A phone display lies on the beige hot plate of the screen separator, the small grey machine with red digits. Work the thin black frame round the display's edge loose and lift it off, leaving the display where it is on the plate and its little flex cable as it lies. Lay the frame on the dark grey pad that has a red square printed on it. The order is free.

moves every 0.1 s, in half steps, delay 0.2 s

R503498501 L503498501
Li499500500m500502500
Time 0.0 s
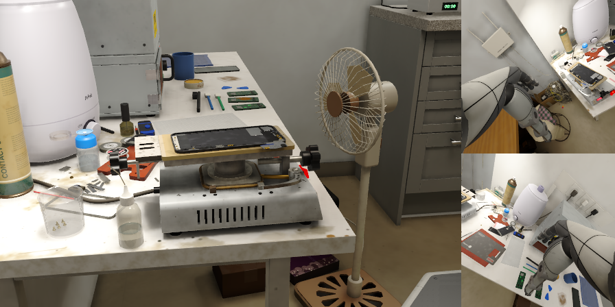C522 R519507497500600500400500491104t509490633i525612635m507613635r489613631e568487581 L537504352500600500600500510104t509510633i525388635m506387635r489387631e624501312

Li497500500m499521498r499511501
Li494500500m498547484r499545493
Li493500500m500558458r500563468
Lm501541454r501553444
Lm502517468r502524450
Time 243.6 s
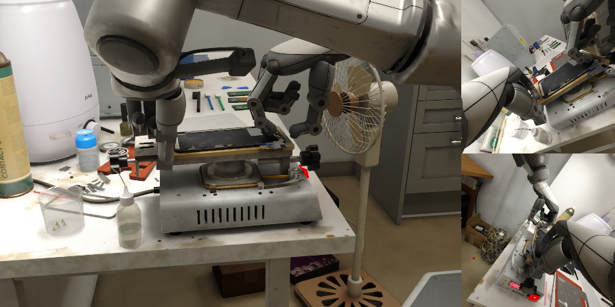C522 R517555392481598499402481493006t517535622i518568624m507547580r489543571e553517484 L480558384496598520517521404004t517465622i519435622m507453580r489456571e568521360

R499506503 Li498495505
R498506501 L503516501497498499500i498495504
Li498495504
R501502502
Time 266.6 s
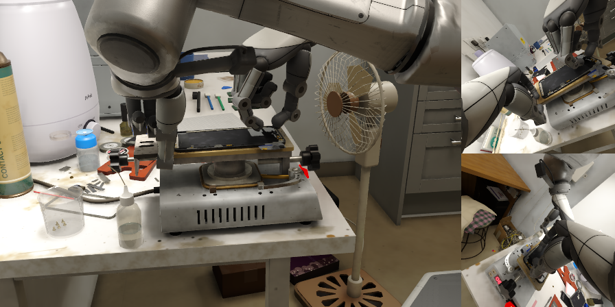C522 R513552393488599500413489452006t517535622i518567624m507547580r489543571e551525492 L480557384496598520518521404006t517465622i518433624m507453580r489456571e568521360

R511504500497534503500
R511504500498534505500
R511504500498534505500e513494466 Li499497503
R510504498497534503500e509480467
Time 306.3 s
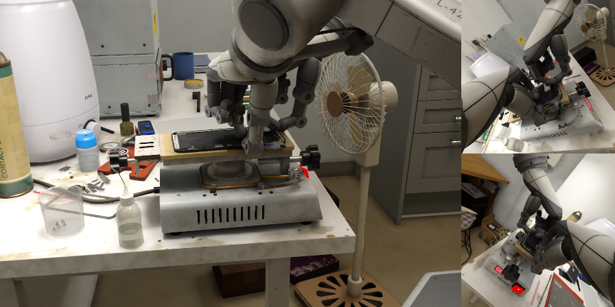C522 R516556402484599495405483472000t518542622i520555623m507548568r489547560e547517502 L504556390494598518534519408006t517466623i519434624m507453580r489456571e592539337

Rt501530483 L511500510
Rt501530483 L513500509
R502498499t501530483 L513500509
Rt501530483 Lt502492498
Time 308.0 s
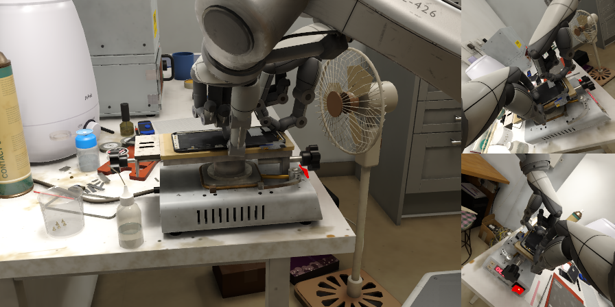C522 R516556402484599495405483472000t518542622i520555624m507548568r489547560e547517502 L499556389496598519522520404005t517465622i519434624m507453580r489456571e585536342

Rt501530483 L468498506499512503500
Rt501530483 L469498505501512502500
Rt501530483 L474498505500512500500
Rt501530483 L477498508498510501500
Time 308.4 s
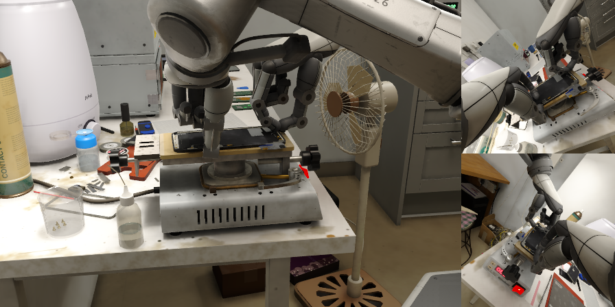C522 R516556402484599495405483472000t518542622i520555624m507548568r489547560e547517502 L492556388498598520514520403005t517465622i519434624m507453580r489456571e577530349

Rt501530483 L482498508498508501500
Rt501530483 L486498508501506502500t502493498
Rt501530483 L489498509501506502500
Rt501530483 L489498509498508501500
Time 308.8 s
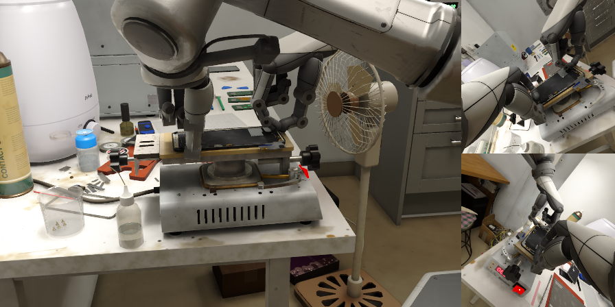C522 R516556402484599495405483472000t518542622i520555624m507548568r489547560e547517502 L488556388499598519509519402005t517464622i519434624m507453580r489456571e573527354

R498500505t501530483 L488500508498510501500
Rt501530483 L490498507500512500500t501494498
Rt501530483 L493498508500514500500
Rt500530483 L493498510501514502500
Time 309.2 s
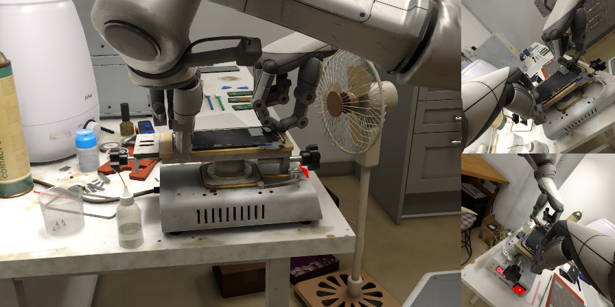C522 R516556402484598495405483473000t518542622i520555624m507548568r489547560e547517502 L486556387500598519503519402005t517464622i519434624m507453580r489456571e569523358

Rt501530483 L496498511501514502500
Rt500530483 L500498511500512500500
Rt500530483
Rt500530483 L505498511498502501500
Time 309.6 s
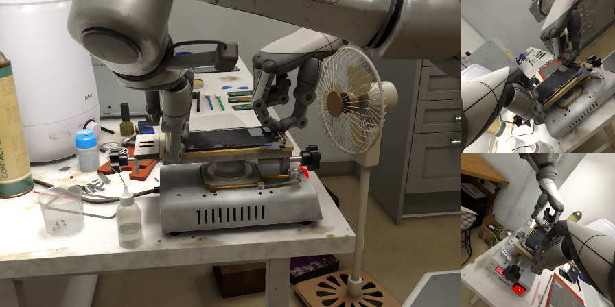C522 R516556402484599495405483472000t518542622i520555624m507548568r489547560e547517502 L484556387502598520494520402005t517464622i519434624m507453580r489456571e564515367

Rt500530483 Lt501494499
Rt500530483 L506498508
Rt500530483
Rt500530483 L507498510t501495499
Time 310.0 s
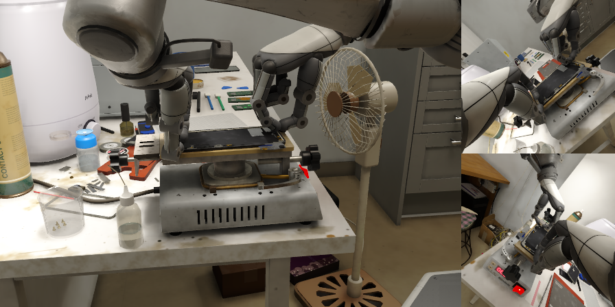C522 R516556402484599495405483472000t518542622i520555624m507548568r489547560e547517501 L484556388502598519492519402005t517465622i519434624m507453580r489456571e562512370

Rt500530483 L505498511
Rt500530483 L504498509500498500500
Rt500530483 L508498507500492500500
Rt500530483 L510498507500488500500
Rt500530483 L510500507501486502500
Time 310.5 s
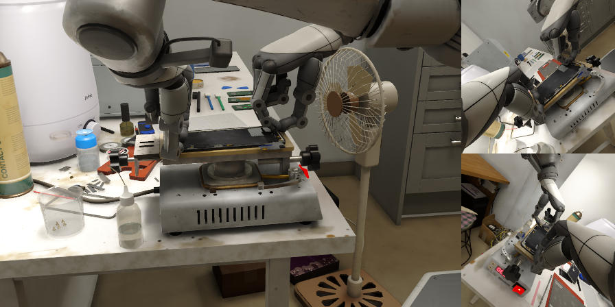C522 R516556402484599495405483472000t518542622i520555624m507548568r489547560e547517502 L484556388502598519492519402006t517465623i519434624m507453580r489456571e562513370

Rt500530483 L508500507503486501500
Rt500530483 L510500508502486499500t502492498
Rt500530483 L511500510502486499500
Rt500530483 L513500509502488499500t502491497
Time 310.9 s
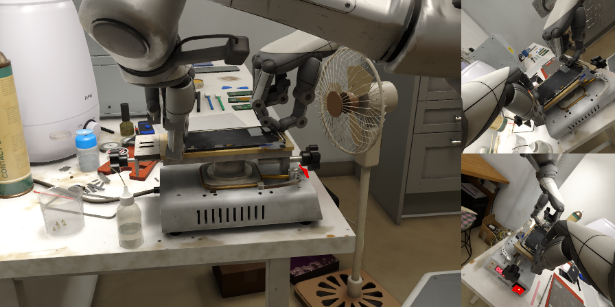C522 R516556402484599495405483472000t518542622i520555624m507548568r489547560e547517502 L485556388499598519502519402007t517467623i519434624m507453580r489456571e567520361

Rt500530483 L512500508502490499500e519516478
Rt500530483 L512500508500490500500t502491497
Rt500530483 L510500508501492502500t502490497
Rt500530483 L506498508503496501500
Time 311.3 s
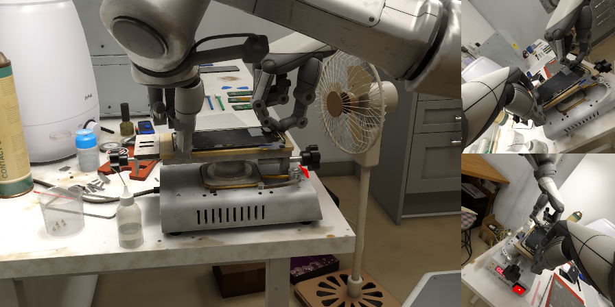C522 R516556402484599495405483472000t518542622i520555624m507548568r489547560e547517502 L486556388498598519511519402007t517467623i519434624m507453580r489456571e572525355

Rt500530483 L504498509
Rt500530483
Rt500530483
Rt500530483 L504498505
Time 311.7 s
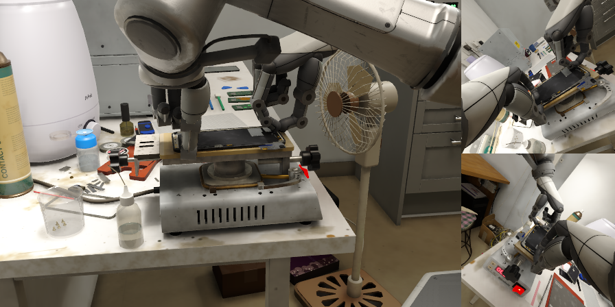C522 R516556402484599495405483472000t518542622i520555624m507548568r489547560e547517502 L487556388497598519514519403007t517466622i519434624m507453580r489456571e574527352

Rt500530483 L505496498
Rt500530483 L505486496
Rt500530483 L504476494
Rt500530483 L505468496t501494498
Rt500529483 L503470497t499505502
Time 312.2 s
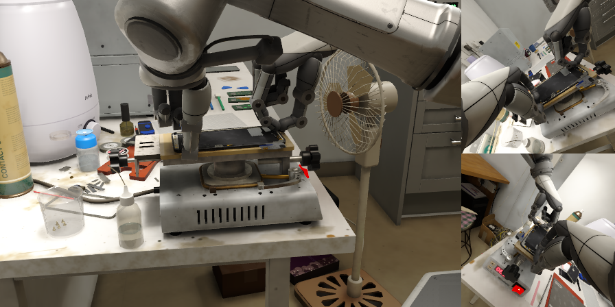C522 R516556402484599495405483472000t518542622i520555624m507548568r489547560e547517502 L488556387497598519514519403004t517463622i519434624m507453580r489456571e574527352

R500498500t500529483 L502476499t499507502
Rt500530483
Rt500530483
Rt500530483 Lt500502501
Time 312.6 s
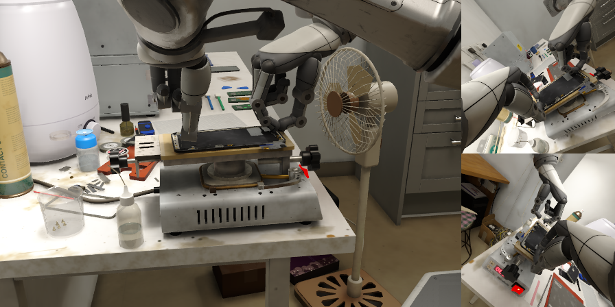C522 R516556402484599495405483472000t518542622i520555624m507548568r489547560e547517502 L488550386497598519514520403002t518462622i519434624m507453580r489456571e574524351

Rt500530483
Rt500530483 Lt500501500
R500498500t500530483 L503498503
R500496500t500530483
Rt500530483
Rt500530483
R500494500t500530483
Rt500530483
Rt500530483
Rt500530483
Rt500530483 L503498501
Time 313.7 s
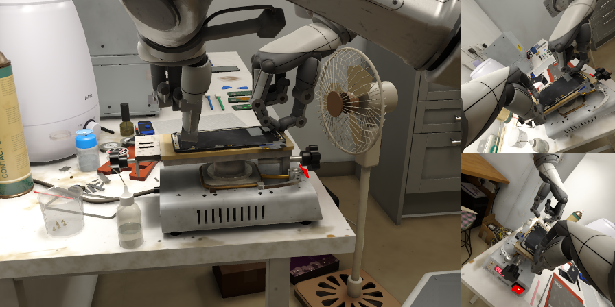C522 R516556402484599495405483472000t518542622i520555624m507548568r489547560e547517502 L488550386497598519514520403006t517465622i519434624m507453580r489456571e574524351

Rt500530483
Rt500530483
Rt500530483
Rt500530483
Rt500530483
Rt500530483
R503492501t500530483
Rt500530483
R503492501t500531482i507470474
Rt500531482 L503496503
Rt500531482
R503492501t500531482
Rt500531482i507469473
Rt500531482
R503492501t500531482
Rt500531481
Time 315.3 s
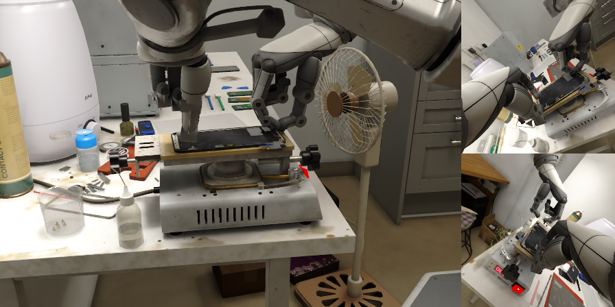C522 R516556402484599495405483472000t518543622i520556624m507548568r489547560e547517502 L488550386497598519514520403006t517465622i519434624m507453580r489456571e574524351

Rt500531481i507469472
Rt500531481
Rt500531481 L502498504497496499500
R503494501t500531481 L502498505497488499500
R503496501t500531481 L501496506497478497500
Rt500531481 L499496507496470495500
R503498501t500531481 L499498512498466495500
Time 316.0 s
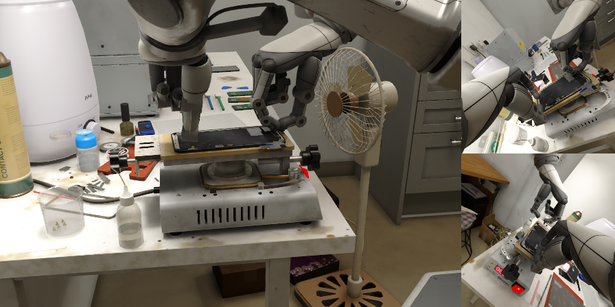C522 R516556402484599495405483472000t518543622i520556624m507548568r489547560e547517502 L488550386497598518520518404006t517465622i519434624m507453580r489456571e575524350

R503500501t500530481 L499500512498464495500
Rt500530481 L500498509496464495500
Rt500530481 L498498510496464495500
Rt500530481 L499500512496464495500
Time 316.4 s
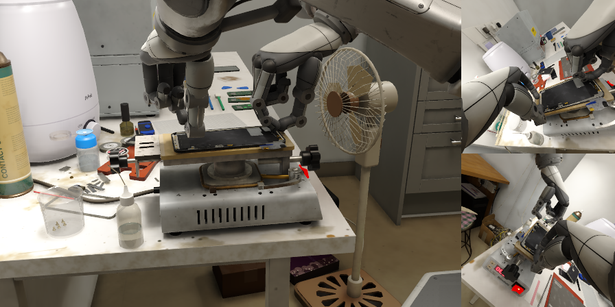C522 R516556402483598495405483472000t518543622i520556624m507548568r489547560e547517502 L487550388498599514548513413006t517465622i519434624m507453580r489456571e580529345

Rt500530481 L498500510496464495500
Rt500530481 L498500510496464495500
Rt500530481 L498502510496464495500
Rt500530482 L498502510496464495500
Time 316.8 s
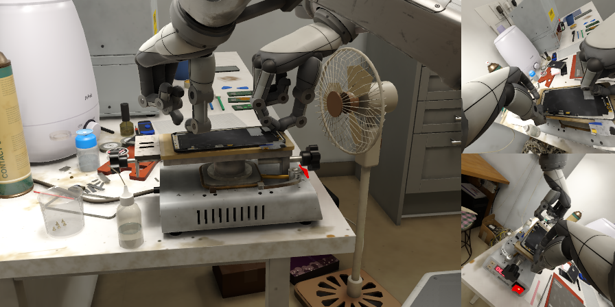C522 R516556402484598495405483472000t518543622i520556624m507548568r489547560e547517502 L486550389498599511567509427006t517465622i519434624m507453580r489456571e582530343

Rt500530482 L498500510495464494500e499498503
Rt500530482 L498502510495464494500
Rt500530481 L499502507496464495500
Rt500530482 L499504507496464495500
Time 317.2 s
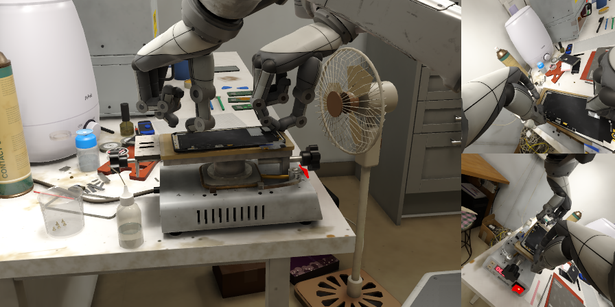C522 R516556402484599495405483472000t518543622i520556624m507548568r489547560e547517502 L485551391501600507585503447006t517465622i519434624m507453580r489456571e582531343

Rt500530482 L500504509495464494500
R501500502t500530482 L500504509493464494500
Rt500530482 L499506507494464496500
Rt500530481 L498504505496464495500
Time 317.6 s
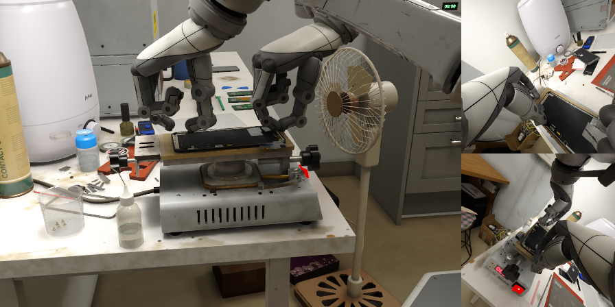C522 R516556402484599495405483472000t518543622i520556624m507548568r489547560e547517502 L484552392504600504596498472006t517465622i519434624m507453580r489456571e581532344

Rt500530482 L500506504495464494500
Rt500530482 L499506503495466494500
Rt500530482 L500504504496468495500
Rt500530482 L502504504496474495500
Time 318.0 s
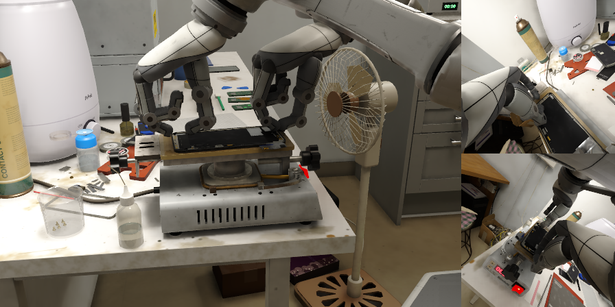C522 R516556402484599495405483472000t518543622i520556624m507548568r489547560e547517502 L484554392507600502600493499006t517465622i519434624m507453580r489456571e579532348

Rt500530482 L501502502497482497500
Rt500530482 L501500502497490499500
Rt500530482
Rt500530482
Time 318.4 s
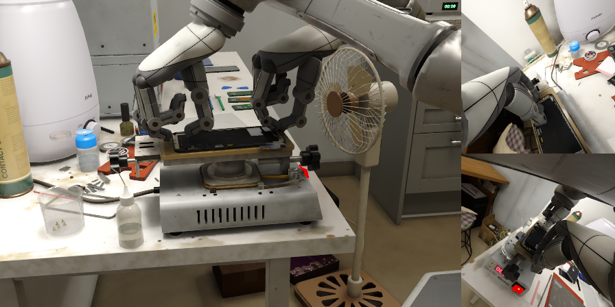C522 R516556402484599495405483472000t518543622i520556624m507548568r489547560e547517502 L484555393509600502598491516006t517465622i519434624m507453580r489456571e576533352

Rt500530482
Rt500530482
Rt500530482 L503500501
Rt500530482 L503504501
Rt500530482 L503506503
Rt500530482 L503504503
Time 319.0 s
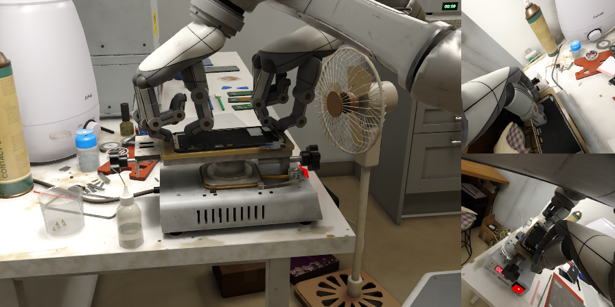C522 R516556402484599495405483472000t518543622i520556624m507548568r489547560e547517502 L484555393509600501598491517006t517465622i519434624m507453580r489456571e576533352

Rt500530482 L507500501
Rt500530482 L509500500
Rt500530482 L508500499499498498500
Rt500530482 L507502492499494498500
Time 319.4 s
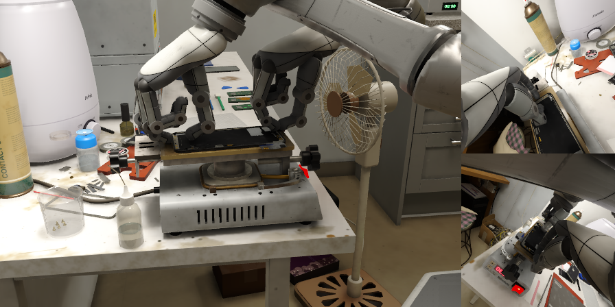C522 R516556402484599495405483472000t518543622i520556624m507548568r489547560e547517502 L484556393509600501598491517006t517465622i519433624m507453580r489456571e576533352

Rt500530482 L507502490500494500500i500502499
Rt500530482 L506502489500494500500i500503499
Rt500530482 L506502489499494498500
Rt500530482 L506502489499494498500
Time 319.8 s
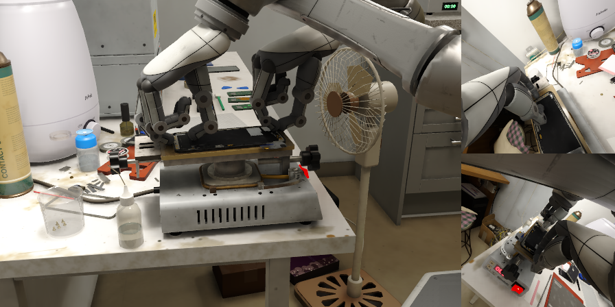C522 R516556403484599495405483472000t518543622i520556624m507548568r489547560e547517502 L485556392509600502598491520007t517465622i518431624m507453580r489456571e577534351

Rt500530482 L507500490500494500500i500504499
Rt500530482 L507500490500494500500
Rt500530482 L506502493i500505499
Rt500530482 L505502496
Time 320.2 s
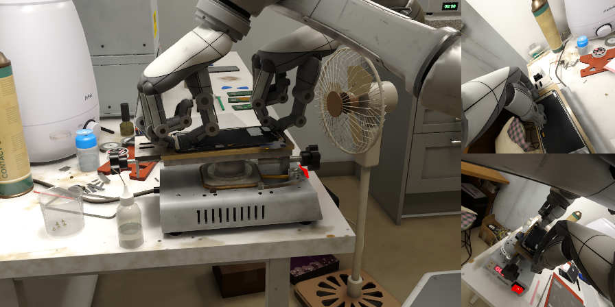C522 R516556403484599495405483472000t518543622i520556624m507548568r489547560e547517502 L486556389509600502597491524007t517465622i518431624m507453580r489456571e578534350

Rt500530482 Li500506499
Rt500530482
Rt500530482 Li500506499
Rt500530482 Le501480488
Rt500530482 Li500507499e503448472
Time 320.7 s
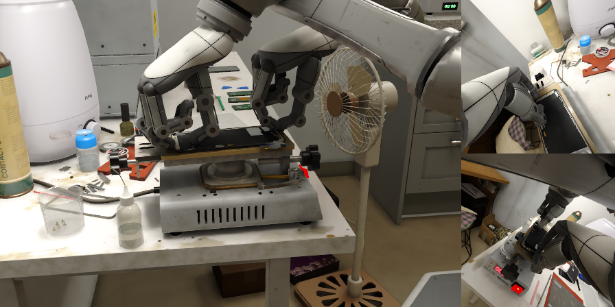C522 R516556403484599495405483472000t518543622i520556624m507548568r489547560e547517502 L486556388509600502596491525007t517465622i518432624m507453580r489456571e578534350

Rt500530482 L506502499e504426465
Rt500530482 Le504422470
Rt500530482 L506502499i501507498e503422477
Rt500530482 Le503422483
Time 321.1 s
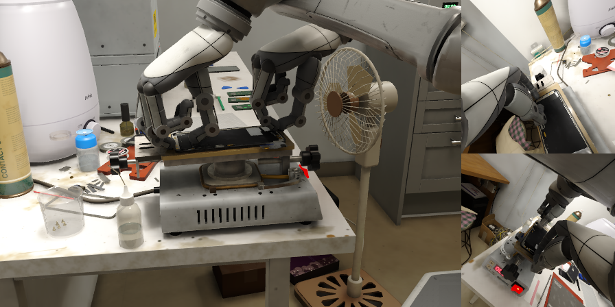C522 R516556403484599495406483472000t518543622i520556624m507548568r489547560e547517502 L486556388509600502596491525006t517465622i518432625m507453580r489456571e578524345

Rt500530482 Le499424492
Rt500530482e501504497 Li501508497e499422498
Rt500530482 Le499426503
Rt500530482 Le496424511
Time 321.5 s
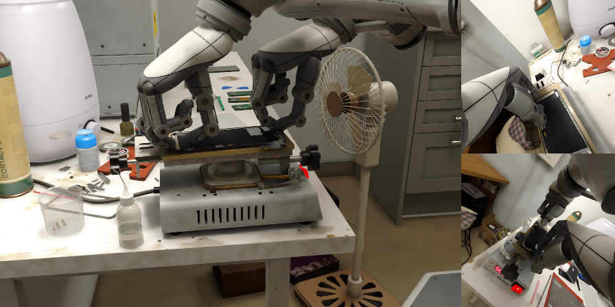C522 R516556403484599495405483472000t518543622i520556624m507548568r489547560e547517502 L486556388509600502596491525006t517465622i518433624m507453580r489456571e579507341

Rt500530482 Le498426514
Rt500530482 Le496430520
Rt500530482 L507502497500496500500i501508497e497450517
Rt500530482 L510502493500494500500
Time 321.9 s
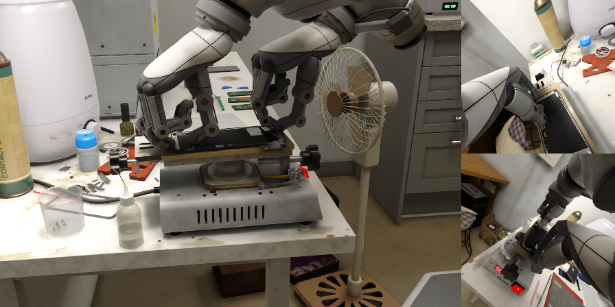C522 R516556403484599495405483472000t518543622i520556624m507548568r489547560e547517502 L486556388509600502596491525006t517465622i518433624m507453580r489456571e579491342

Rt500530482 L509500491499492498500
Rt500530482 L508502490499488498500i501509497
Rt500530482 L509502491500482500500
Rt500530482 L508502494500476500500
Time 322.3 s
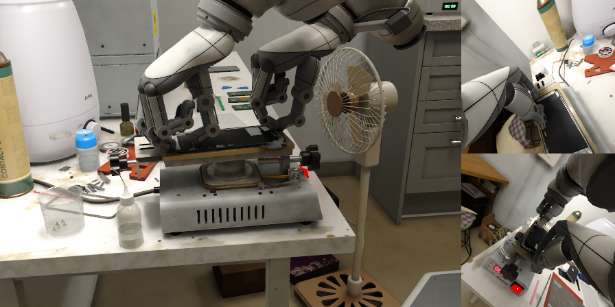C522 R516556403484599495405483472000t518543622i520556624m507548568r489547560e547517502 L486556388509600502595491528006t517465622i518433624m507453580r489456571e579484344

Rt499530482 L508502499499472498500
Rt499530482 L508502499499468498500
Rt499530482 L508502499500466500500i501509497
Rt499530482 L508502499500466500500
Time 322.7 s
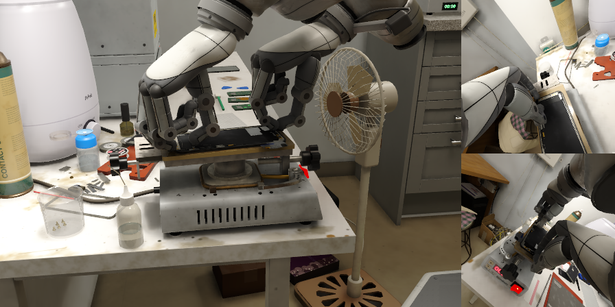C522 R516556403484599495405483472000t518543622i520556624m507548568r489547560e547517502 L486556387508600504590491543006t517465622i518433624m507453580r489456571e578484345

Rt499530482 L507502501500468500500e481498526
Rt500530482 L507500506499468498500
R503500501t500530482 L506500508499466498500i501507497
Rt500530482 L506500508499466498500
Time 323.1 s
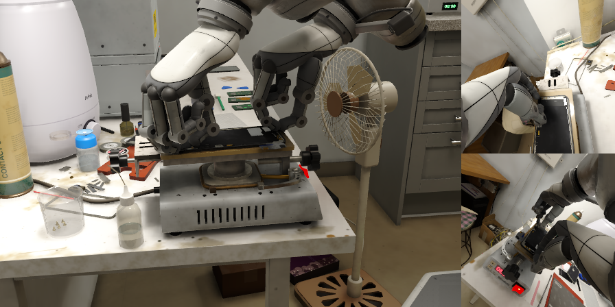C522 R516556402484599495405483472000t518543622i520556624m507548568r489547560e547517502 L487556386507600506575491566005t517465622i518435624m507453580r489456571e575483350

Rt500530482 L505500506500466500500i501507497
Rt500530482 L506500508500466500500
R501500502t500530482 L506500508499466498500i501506497
Rt500530482 L504498509499466498500
